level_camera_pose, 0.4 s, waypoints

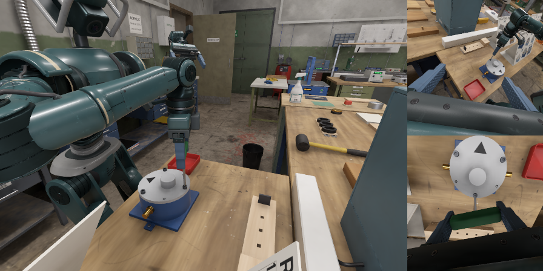R -54 251 439, 0 100 -1, 2 1 100, 79. L -55 49 839, 33 50 -80, -90 -8 -42, 110. Base. Camera 443, 0 40 91, 100 0 0
R487563360500600499502501600079 L486512460533550420410492458110 B500500500

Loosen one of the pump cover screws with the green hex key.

R487563360500600500575500566070
